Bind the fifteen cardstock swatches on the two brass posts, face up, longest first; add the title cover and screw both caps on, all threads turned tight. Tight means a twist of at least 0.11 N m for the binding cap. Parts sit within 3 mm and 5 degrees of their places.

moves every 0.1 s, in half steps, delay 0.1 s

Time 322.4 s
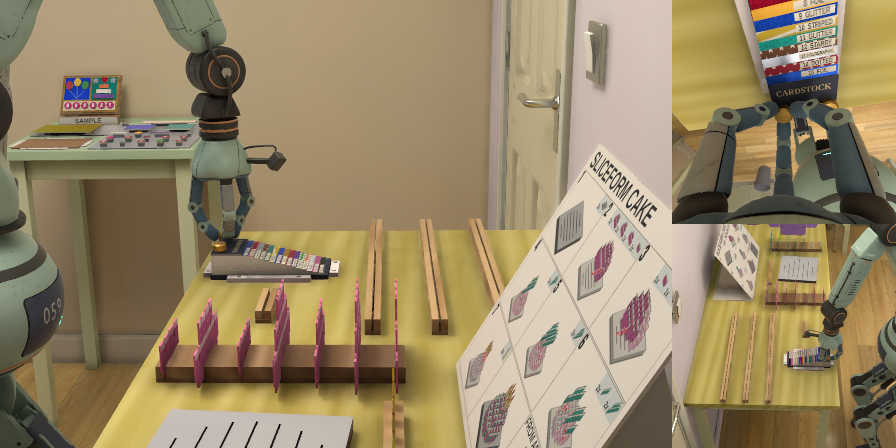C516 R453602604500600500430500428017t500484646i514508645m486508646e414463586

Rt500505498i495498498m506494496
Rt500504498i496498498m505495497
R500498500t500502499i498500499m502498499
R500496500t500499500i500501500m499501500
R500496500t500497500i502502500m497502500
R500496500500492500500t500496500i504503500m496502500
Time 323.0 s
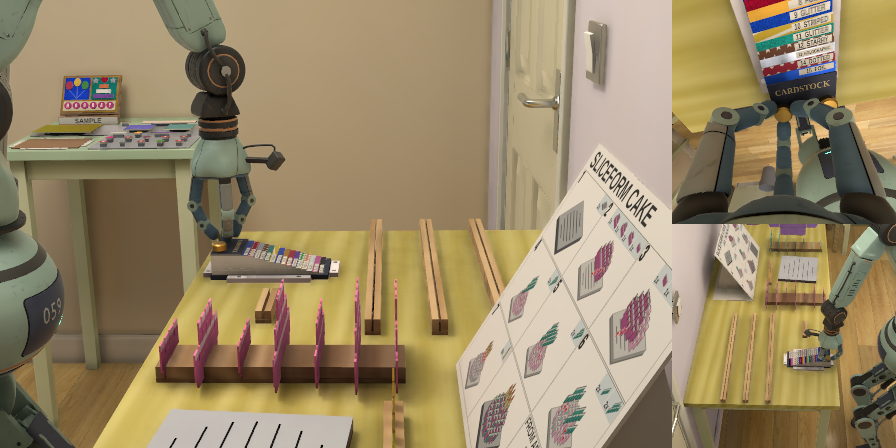C516 R452601604500600500429500430020t500481646i515509646m484509646e414462586

R500496500500456500500t500494500i506503500m494503500
R500498500500416500500t500496500
R500500500500398500500i503501501
R500500500500396500500
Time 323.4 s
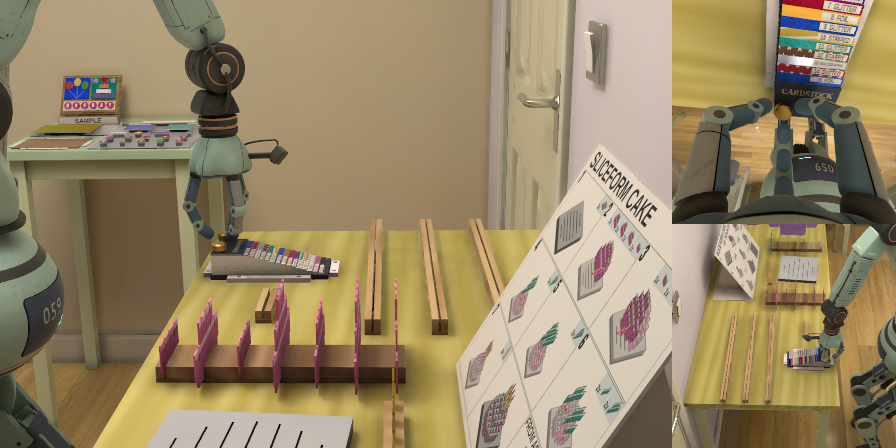C516 R452601604500600500464500407032t500476646i520512646m479512646e413462586

R500500500500394500500
R500500500500394500500
R500500500500394500500
R500500500500394500500
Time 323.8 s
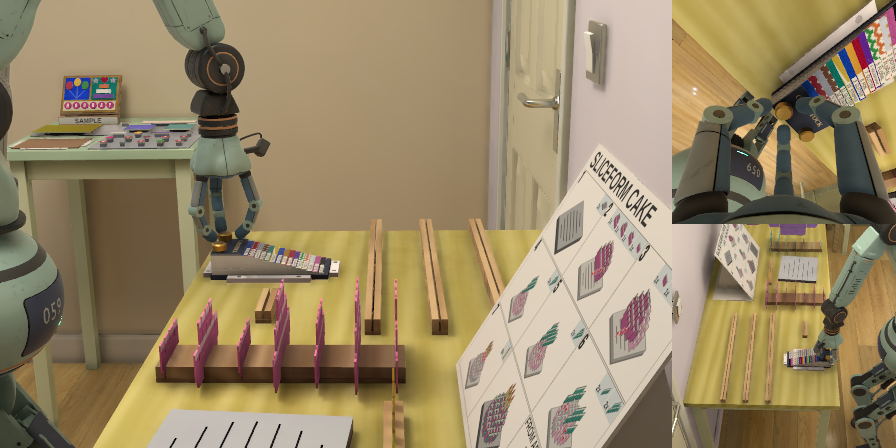C516 R452601604500600500542500409033t500476646i521512647m478512646e413462586

R500500500500394500500
R500500500500394500500
R500500500500394500500
R500500500500394500500
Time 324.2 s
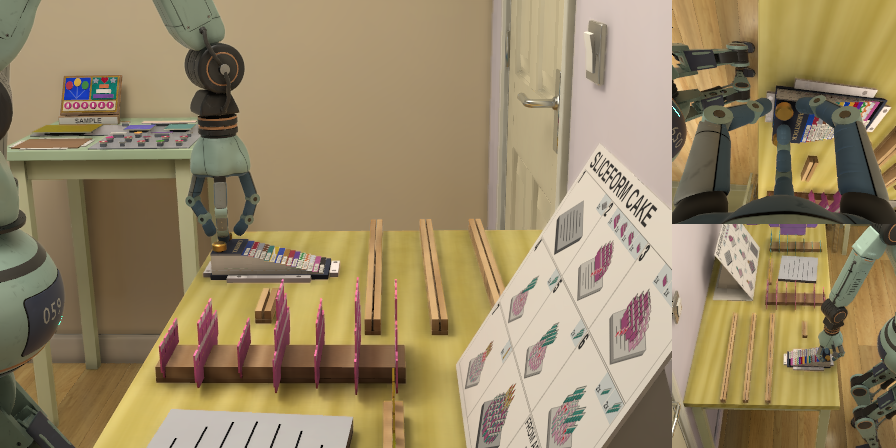C516 R452601604500600500594500467033t500476646i521512647m478512646e413462585

R500500500500396500500
R500500500500396500500
R500500500498394500500
R500500500498394500500
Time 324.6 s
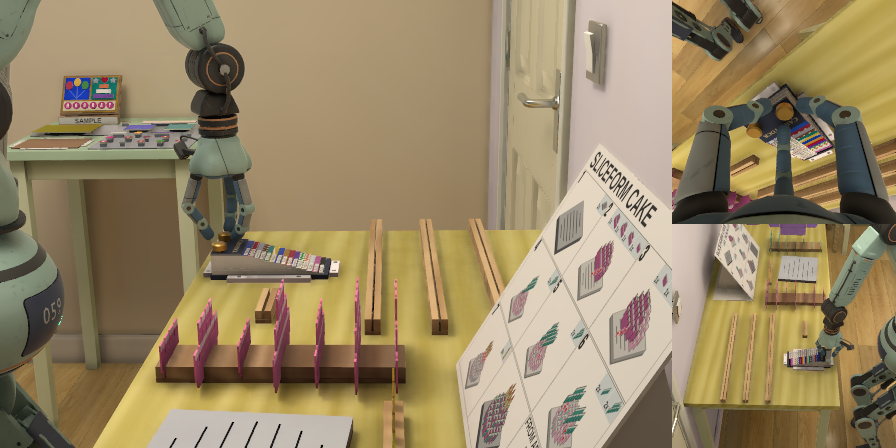C516 R452601604500600500590500543033t500476646i521512647m478512646e413462585

R500500500500392500500
R500500500500394500500
R500500500500396500500
R500500500500394500500
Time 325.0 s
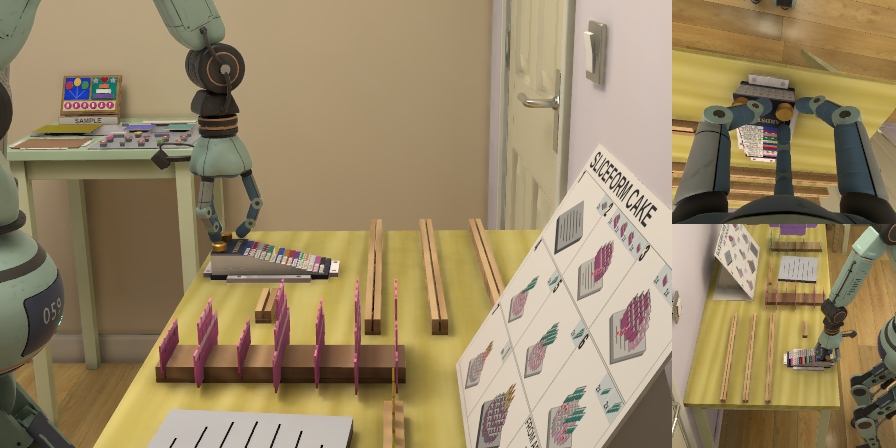C516 R452601604500600500532500595033t500476646i521512647m478512646e413462585

R500500500500394500500
R500500500500402498500
R500500500500438498500
hold
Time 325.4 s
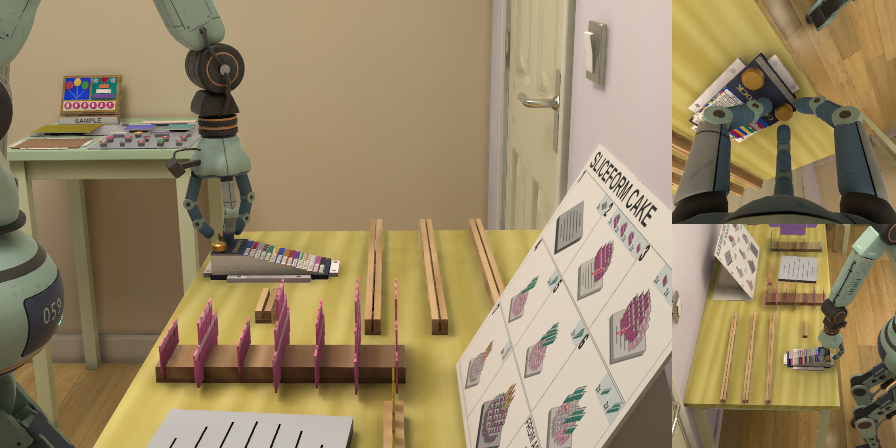C516 R452601604500600500460500592033t500476646i521512647m478512646e413462585

R500500500500496500500
hold
hold
R500504500t500505500i496498500m505498500
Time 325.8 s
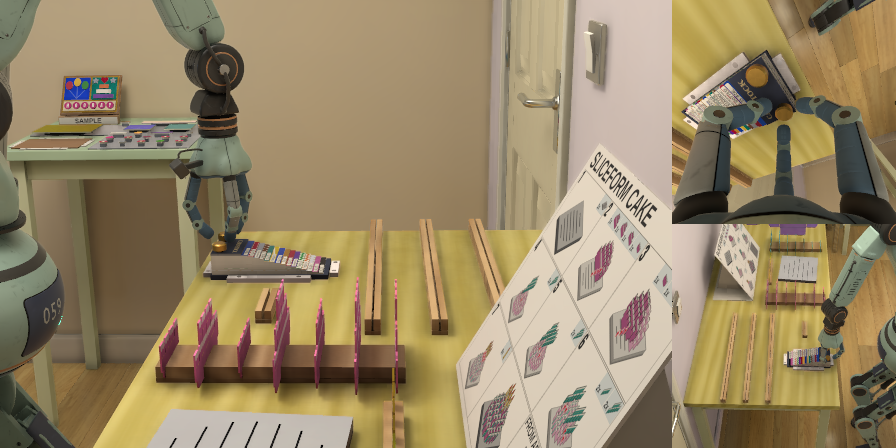C516 R452601604500600500456500590033t500476646i521512647m478512646e413462585

R500506500t500509500m509495500
Rt500504500i496498500m504498500
Rt500504500i495498500m504497500
Rt500499500i496498500m501500500
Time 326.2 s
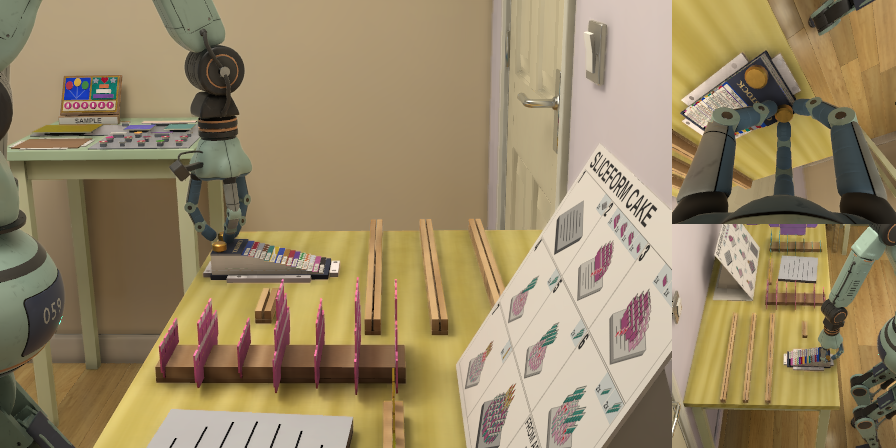C516 R452602604500600500456500590022t500482646i517510647m484509647e414462586

R500500500500508500500t500501500i498499499m503499499
R500500500500542500500t500504498i496497497m507496496
R500500500500574500500m506496497
R500502500500568500500i495498497
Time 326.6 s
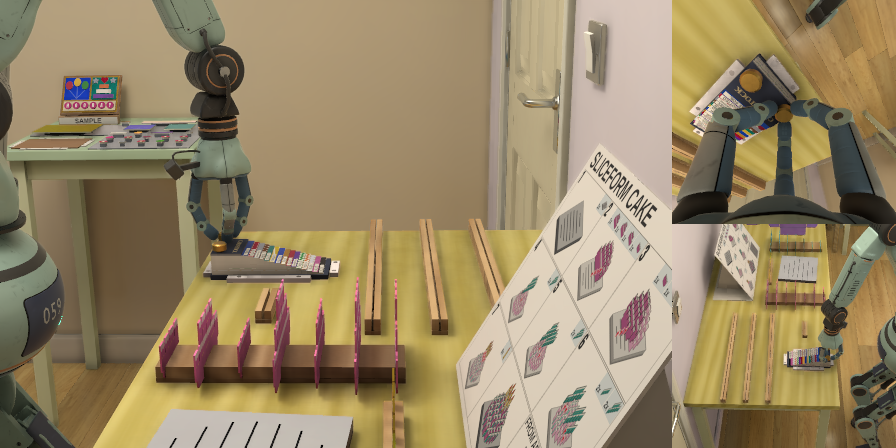C516 R452602604500600500476500597019t500483646i515508646m485509646e414462586

R500504500500554502500t500504498i494498497m506495497
R500502500500566502500t500505498i493498497m507494496
R500502498500586500500
R500500498500596500500t500505498i492498497m507494496
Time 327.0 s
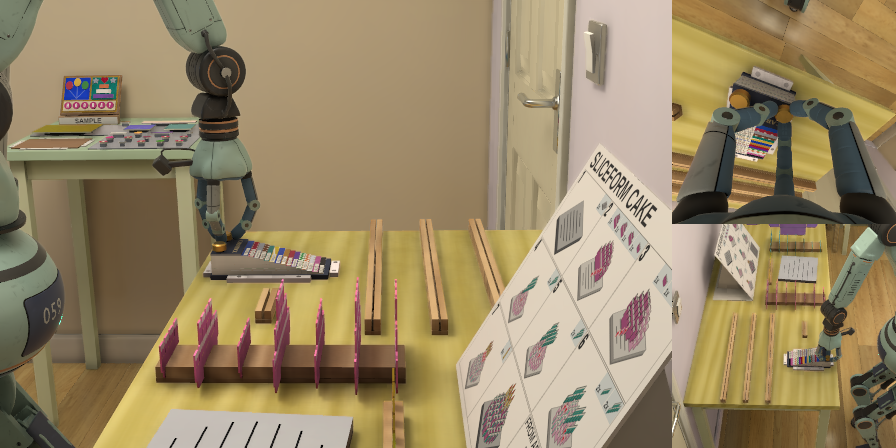C516 R452602604500600500527500596018t500483646i515508645m486509646e414463586

R500500500502598500500t500506497i491497496m508493495
R500500500502596500500t500507497i490496495m510493495
R500500500500598500500i489495495
R500500500500596500500m510493495
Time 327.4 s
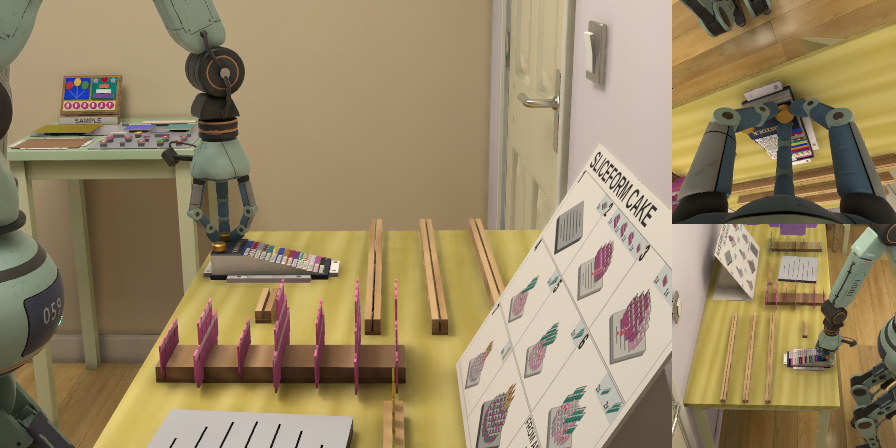C516 R452602604500600500584500554017t500484645i515508645m486509646e414463586

R500500500500598500500
R500500500500596500500i489496495
R500500500502598500500
R500500500502598500500
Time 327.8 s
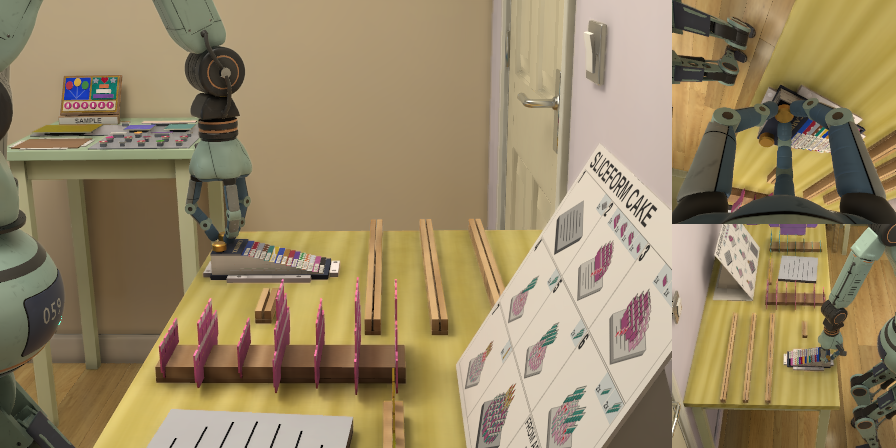C516 R452602604500600500599500483017t500484645i515508646m486509646e414463586

R500500500500590500500
R500500500500556500500
hold
Rt500506497i491497496m507494496
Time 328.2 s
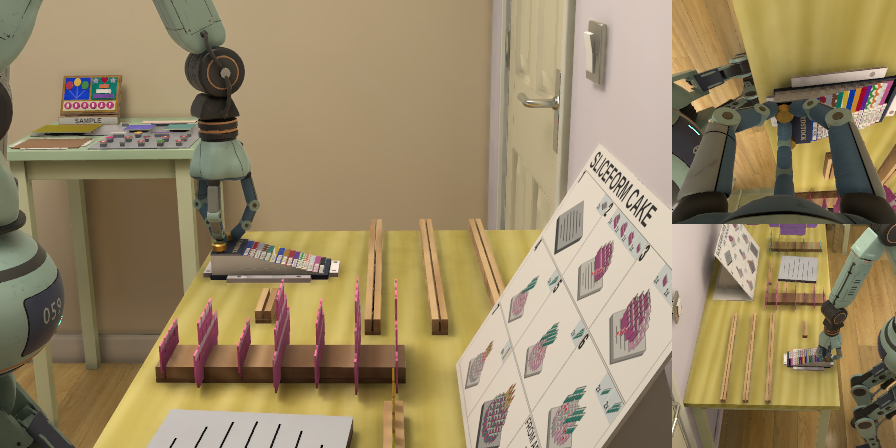C516 R452602604500600500577500436017t500484645i515508646m486509646e414463586

R500500500500500500500t500505498i492498497m505495497
hold
hold
R500498498t500504499i494499498m505496498
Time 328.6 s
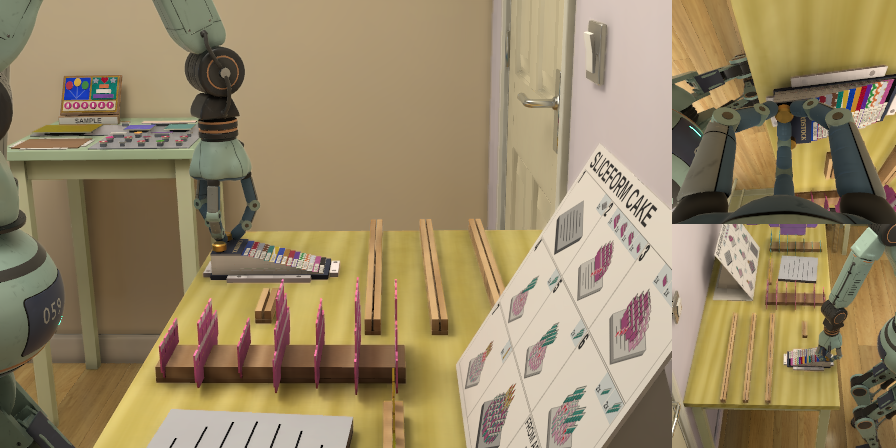C516 R452602604500600500577500436017t500483646i515508646m486509646e414463586

Rt500501499i498499499m502499499
R500496500t500499500i501500500m499501500
R500496500t500497500i503502500m497502500
R500496500t500495500i504503500m496502500
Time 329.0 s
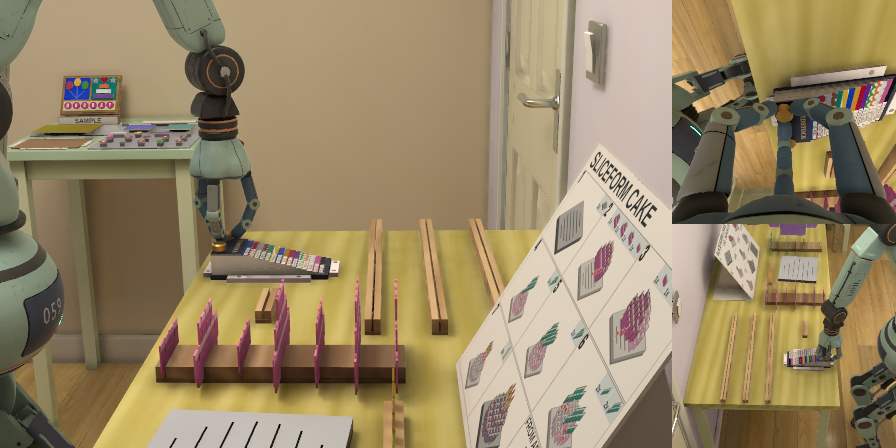C516 R452602604500600500577500436020t500482646i516508646m485510646e414462586

R500498500500498500500t500494500i505503500m495503500
Rm495502500
hold
Rm498500501
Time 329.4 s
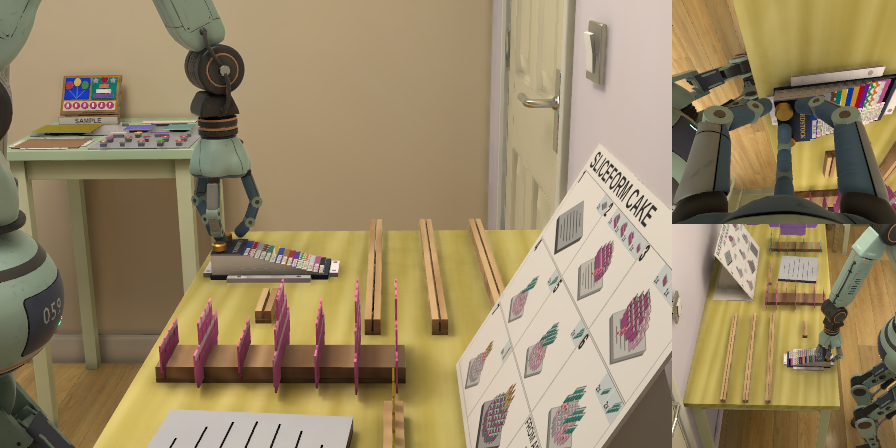C516 R452601604500600500577500437032t500476646i521512646m480512646e413462586

Ri501501501m499500501
Rt500505501i496498501m504498501
R498502500t500501500i498499500m502499499
R498504500t500506498i491495496m509495496
Rt500505500i495497500m505497500
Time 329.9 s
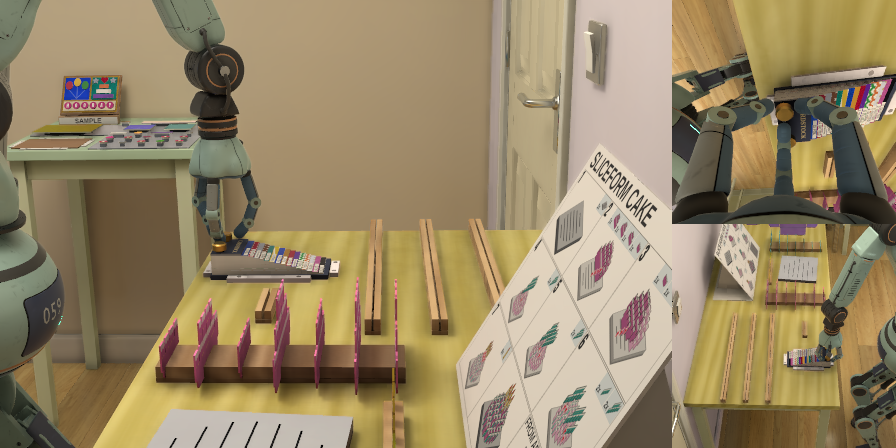C516 R452602604500600500577500437028t500478646i519511647m481511646e413462586

Rt500503501i497499501m502499501
Rt500502501i503502501m497502502
R500500500500504500500t500501499i497499498m502499499
R500500500500528500500t500505497i492495496m507496496
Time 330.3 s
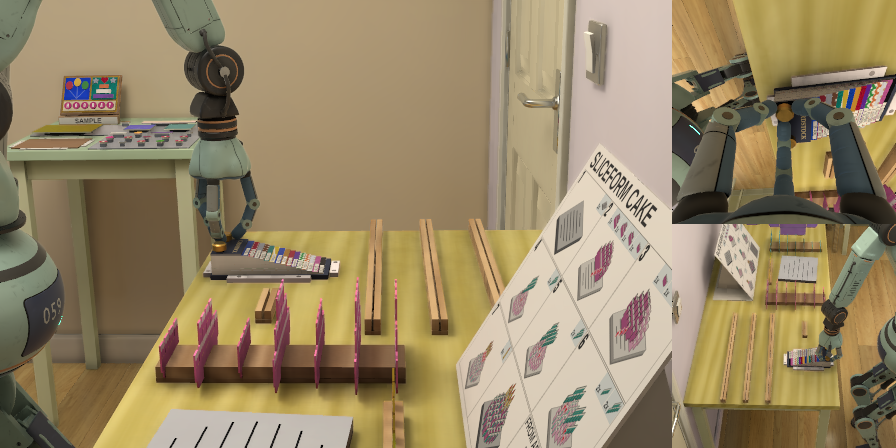C516 R452602604500600500577500436022t500482647i517510647m483510647e414462586

R500500500500552500500t500507497i490494496m510494496
R500502500500556500500i490495496m509495496
R500502500500546500500t500508497i488494495m510494496
R500502500500542500500t500509496i486493493m511493494
